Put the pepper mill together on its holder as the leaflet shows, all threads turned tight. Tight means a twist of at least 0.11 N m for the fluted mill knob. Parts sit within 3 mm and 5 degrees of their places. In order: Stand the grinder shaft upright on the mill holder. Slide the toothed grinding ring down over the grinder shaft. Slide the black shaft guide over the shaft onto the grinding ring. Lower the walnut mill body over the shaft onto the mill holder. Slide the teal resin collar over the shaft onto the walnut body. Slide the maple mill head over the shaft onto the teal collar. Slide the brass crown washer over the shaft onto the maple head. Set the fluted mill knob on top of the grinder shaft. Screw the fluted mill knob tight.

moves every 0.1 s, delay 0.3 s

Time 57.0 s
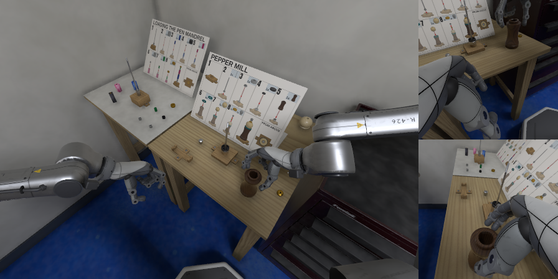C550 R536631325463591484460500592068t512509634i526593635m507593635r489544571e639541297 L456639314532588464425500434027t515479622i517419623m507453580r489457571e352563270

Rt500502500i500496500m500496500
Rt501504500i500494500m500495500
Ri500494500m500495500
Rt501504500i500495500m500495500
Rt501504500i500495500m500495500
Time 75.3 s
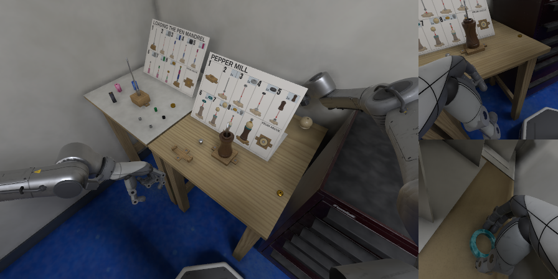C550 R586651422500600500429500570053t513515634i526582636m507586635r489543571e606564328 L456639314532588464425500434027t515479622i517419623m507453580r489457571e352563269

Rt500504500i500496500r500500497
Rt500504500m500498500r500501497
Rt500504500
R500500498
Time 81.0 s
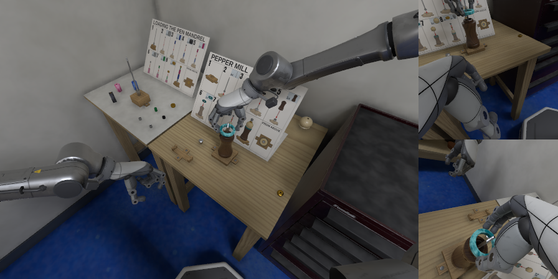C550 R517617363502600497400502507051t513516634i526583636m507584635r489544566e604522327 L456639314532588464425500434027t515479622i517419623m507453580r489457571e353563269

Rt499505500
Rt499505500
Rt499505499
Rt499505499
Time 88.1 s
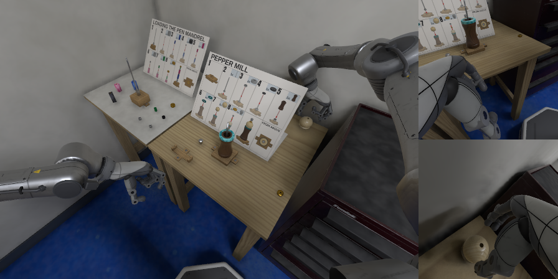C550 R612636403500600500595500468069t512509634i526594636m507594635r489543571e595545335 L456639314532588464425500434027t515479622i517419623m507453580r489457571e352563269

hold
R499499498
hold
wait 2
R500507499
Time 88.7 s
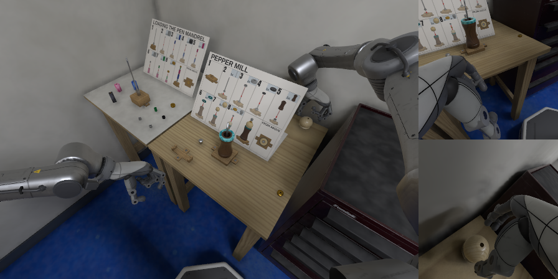C550 R612636403500600500595500468069t512509634i526594636m507594635r489543571e595545335 L456639314532588464425500434027t515479622i517419623m507453580r489457571e352563269

R500516499
R500518499
R500515499
R500511498
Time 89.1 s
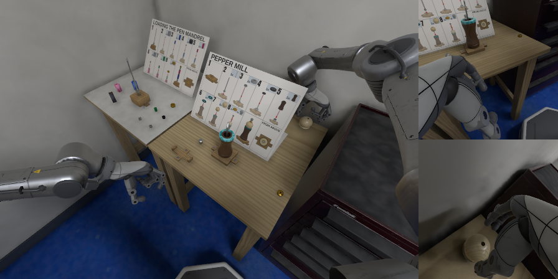C550 R612640403500600500595500468069t512509634i526594636m507594635r489543571e595548335 L456639314532588464425500434027t515479622i517419623m507453580r489457571e352563269

R500507498
R500504498
hold
hold
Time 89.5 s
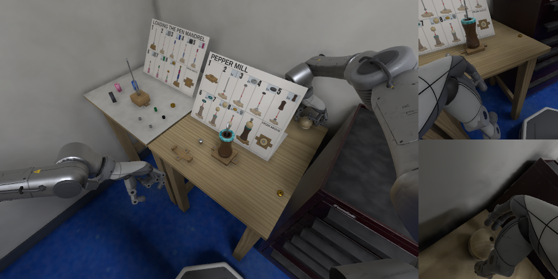C550 R612646403500600500595500468069t512509634i526594636m507594635r489543571e593553335 L456639314532588464425500434027t515479622i517419623m507453580r489457571e352563269

Rt500503500m500498500
Rt501506500i500497499m500495500
hold
Rt501505500i500496500m500495500
Rt501504500i500494500m500495500
Rt501504500m500495500
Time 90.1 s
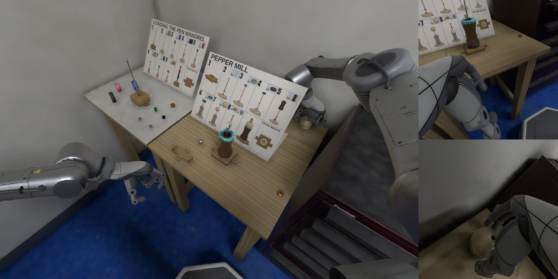C550 R612646403500600500595500468063t512512634i526592635m507591635r489543571e593553335 L456639314532588464425500434027t515479622i517419623m507453580r489457571e352563269

Rt501504500i500495500m500495500
Ri500495500m500495500
Rt500498500i500495500m500499500
Ri500495500
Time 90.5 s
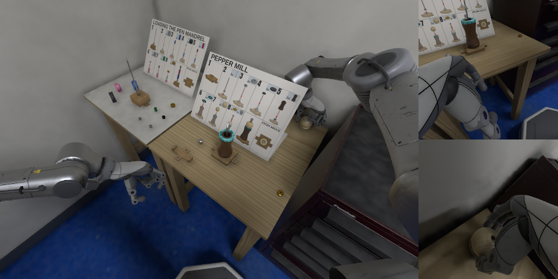C550 R612646403500600500595500468052t513517634i526586635m507585635r489543571e593553335 L456639314532588464425500434027t515479622i517419623m507453580r489457571e352563269

Rt500504500i499500500m500499499
Rt501510499i499499500m500496499r500500498
Rt501515499i499498500m500494499r500500497
Rt501512499i500496499r500500497
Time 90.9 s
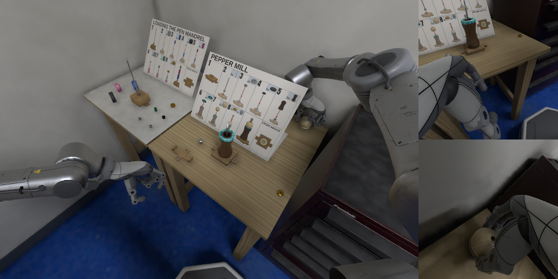C550 R612646403500600500595500468051t513515634i526581635m507583635r489543571e593553335 L456639314532588464425500434027t515479622i517419623m507453580r489457571e352563269

Rt501511499i500494499m500493499r500500497
Rt500511499r500500497
Rt500511499r500500497
Rt500511499r500500497
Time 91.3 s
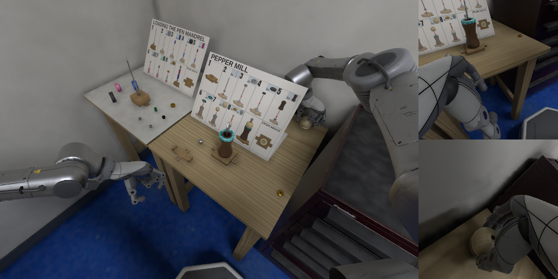C550 R612646403500600500595500468048t513519634i526583635m507583635r489543569e593553335 L456639314532588464425500434027t515479622i517419623m507453580r489457571e352563269

Rt501512498r500501497
R500496499t501512498r500501497
R500485499t501512498r500501497
R499470498t500512498
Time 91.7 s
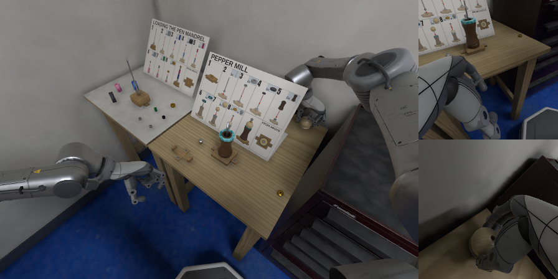C550 R612646403500600500595500468048t513518634i526582635m507582635r489543565e593553335 L456639314532588464425500434027t515479622i517419623m507453580r489457571e352563269

R498456498t500512498r500501498
R498448497t500512498
R497446497500499500500t500512498r500502499e504464496
R495446497500498500500t500512498e502464495
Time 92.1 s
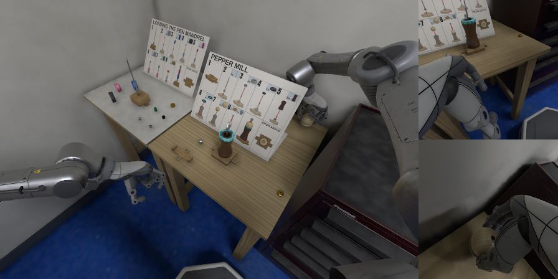C550 R612638403500600500595500468047t513519634i526582635m507582635r489545561e596544334 L456639314532588464425500434027t515479622i517419623m507453580r489457571e352563269

R493445497499498501500t500512498
R491445495499498501500t500512499
R489446494500497500500t500512499
R486448493500496500500t500512498
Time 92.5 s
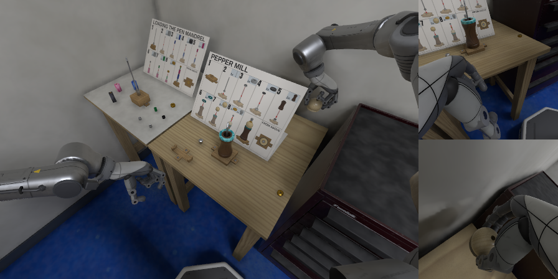C550 R610614402500600501595500470047t513519634i526582635m507582635r489547560e599526331 L456639314532588464425500434027t515479622i517419623m507453580r489457571e352563269

R481450490500495500500t500512498
R475453488500494500500t500512498
R467460486500492500500t500512498
R461469482500490500500t500512498
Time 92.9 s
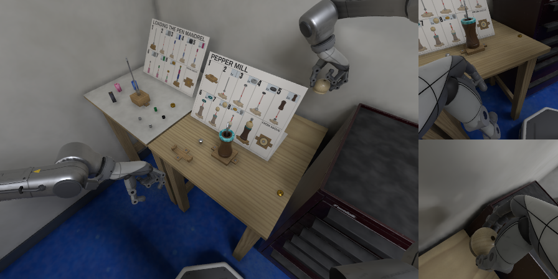C550 R604592400500600502597500475047t513519634i526582635m507582635r489547560e601512325 L456639314532588464425500434027t515479622i517419623m507453580r489457571e352563269

R456479480501489500500t500512498e492478493
R453487479501488500500t500512498
R451493478500489500500t500512498
R451498478500490501500t500512498
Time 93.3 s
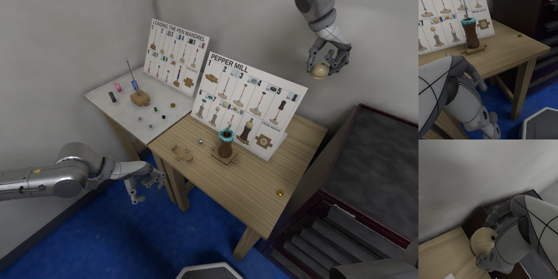C550 R589576394500600503599500488047t513519634i526582635m507582635r489547560e601500320 L456639314532588464425500434027t515479622i517419623m507453580r489457571e352563269

R452507478500493501500t500512498
R453514479500496501500t500512498
R455520480499498501500t500512499e472504515
R456523480t500512499
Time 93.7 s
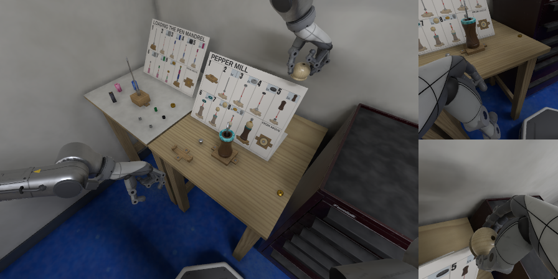C550 R568574385499600505600500504047t513519634i526582635m507582635r489547560e595496320 L456639314532588464425500434027t515479622i517419623m507453580r489457571e353563270

R456520480498499500500t500512498
R455516479498498500500t500512498
R453512478498496500500t500512498
R453510478498495500500t500512498
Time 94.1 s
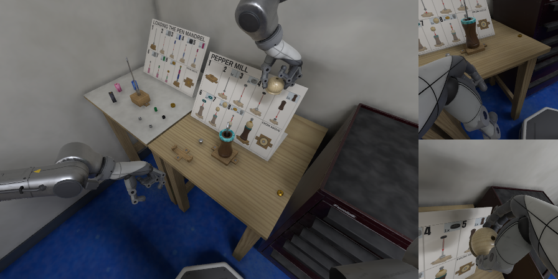C550 R548583376499600504600500507047t513518634i526582635m507582635r489547560e583498327 L456639314532588464425500434027t515479622i517419623m507453580r489457571e353563269

R457511480498495500500t500512498e464506509
R463513483498496500500t500512498e467507508
R474515488499497501500t500512498
R486517492500498501500t500512498
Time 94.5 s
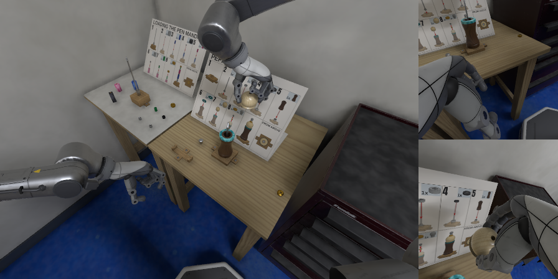C550 R527589367500600501599499513047t513519634i526582635m507582635r489547560e568500331 L456639314532588464425500434027t515479622i517419623m507453580r489457571e353563269

R495511495t500512498
R500503498t500512498
R501499499t500512498
Rt500512498
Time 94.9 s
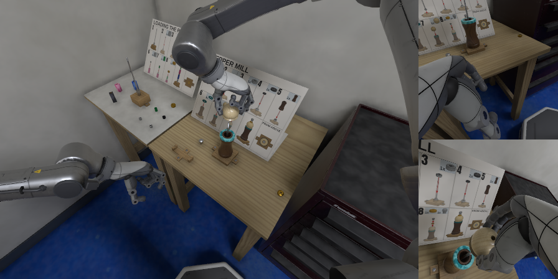C550 R517596363501600500599499517047t513519634i526582635m507582635r489547560e561504334 L456639314532588464425500434027t515479622i517419623m507453580r489457571e353563269

Rt500512498
Rt500512498
R502499499t500512499
R503499499t500512499
Rt500512498
Rt500512498
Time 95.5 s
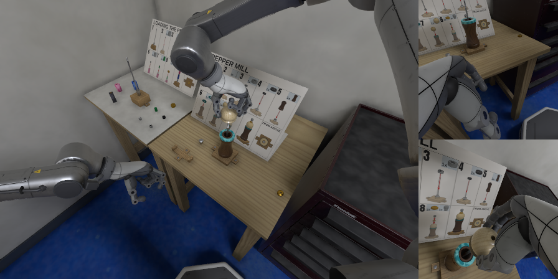C550 R517597363500600500599500517047t513519634i526582635m507582635r489547560e561504334 L456639314532588464425500434027t515479622i517419623m507453580r489457571e353563269

Rt500512498
Rt500512498
R501503499t500512498
R501509498t500512498
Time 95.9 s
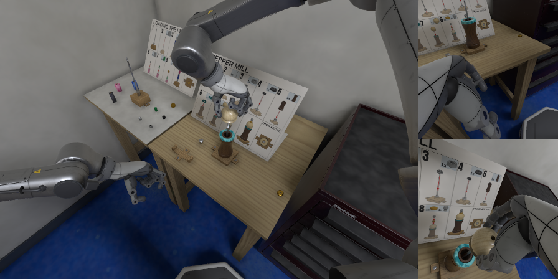C550 R517597363500600500599500517047t513519634i526582635m507582635r489547560e561504334 L456639314532588464425500434027t515479622i517419623m507453580r489457571e353563269

R501514498t500512498
R501514499t500512498
R501514499t500512498
R501514499t500512498
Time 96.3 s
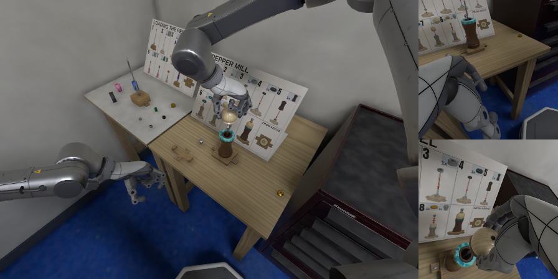C550 R517600363500600500599500516047t513519634i526582635m507582635r489547560e560506335 L456639314532588464425500434027t515479622i517419623m507453580r489457571e353563270

R501511499500506500500t500512498
R501505498500517500500t500512498
R501501499500526501500t500512498
R501501499500530501500t500511499
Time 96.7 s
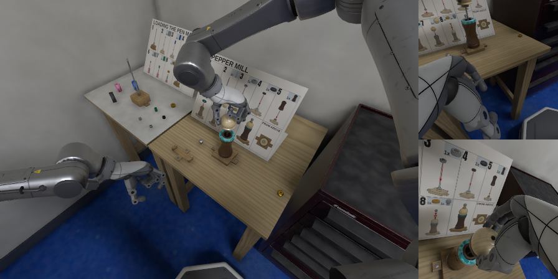C550 R517606363500600500599500515047t513519634i526582635m507582635r489547560e559510337 L456639314532588464425500434027t515479622i517419623m507453580r489457571e353563269

R502501499500531500500t500511499
R501501499500532500500t500511499e499514504
R501500499500532500500t500512498
R501499499500531500500t500512498
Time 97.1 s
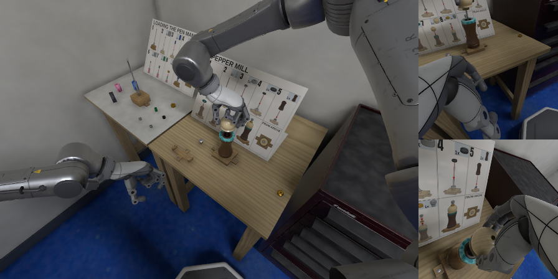C550 R517607363500600500597500476047t513518634i526582635m507582635r489547560e558516339 L456639314532588464425500434027t515479622i517419623m507453580r489457571e353563269

R501500499500531501500t500512498
R502500499500531501500t500512498
R502500499500531501500t500512498
R501501500500529501500t500512498
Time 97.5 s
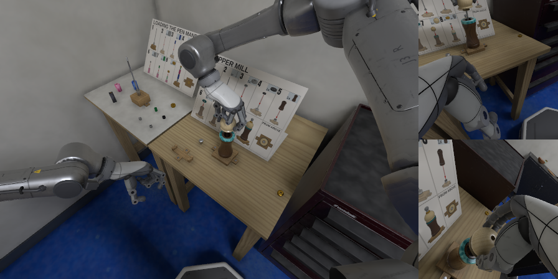C550 R517607363501600500574500433047t513519634i526582635m507582635r489547560e561521340 L456639314532588464425500434027t515479622i517419623m507453580r489457571e353563269

R501501499500517501500t500512498
R502500499500498500500t500511498
R501501499500489500500t500511498
R500502499t500511498
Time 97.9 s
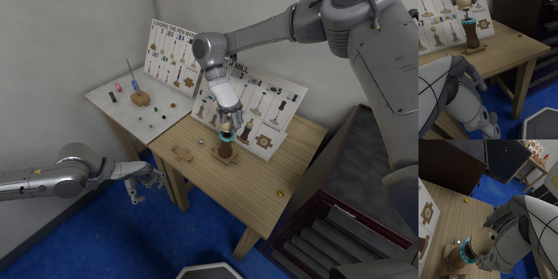C550 R517608363500600500538500408047t513519634i526582635m507582635r489547560e566525340 L456639314532588464425500434027t515479622i517419623m507453580r489457571e353563269

R501501499t500511499
Rt500511499
Rt500511499
Rt500512498
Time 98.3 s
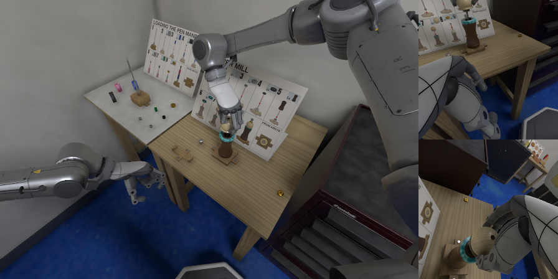C550 R517609363500600500546500411047t513519634i526582635m507582635r489547560e565525340 L456639314532588464425500434027t515479622i517419623m507453580r489457571e353563269

Rt500512498
R501504499t500512498e494502501
R501512499t500511498
R501515499t500511498
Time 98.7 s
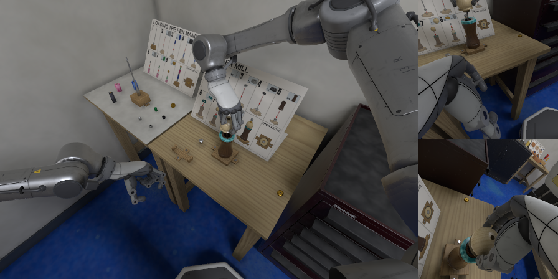C550 R517609363500600500546500411047t513519634i526582635m507582635r489547560e565525340 L456639314532588464425500434027t515479622i517419623m507453580r489457571e353563269

R501513499t500511499
R502510498t500511499
R502508498t500511499
R501506499t500512498
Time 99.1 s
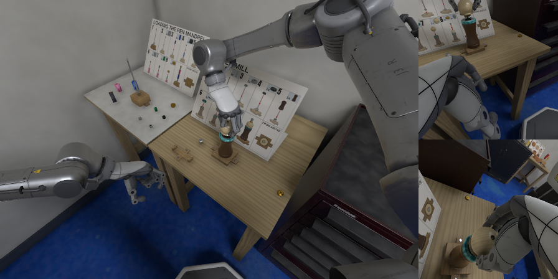C550 R517614363500600500546500411047t513519634i526582635m507582635r489547560e564528341 L456639314532588464425500434027t515479622i517419623m507453580r489457571e353563269

Rt500512498
Rt500512498
Rt500511499
Rt500511499
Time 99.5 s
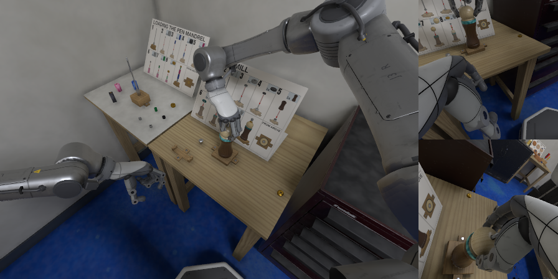C550 R517617363500600500546500411047t513519634i526582635m507582635r489547560e563530341 L456639314532588464425500434027t515479622i517419623m507453580r489457571e353563269

Rt500506499i500497500m500497499
Rt500501500i500501500m500500501
Rt500499500m500501500
Ri500501500m500501500
Rt500499500i500501500m500501499
Rt500499500m500501500
Rt499495500i500505500m500505500
Rt499492500i500508500m500508500r500498505
Rt499492500i499508500m500509500r500497507
Rr500498508
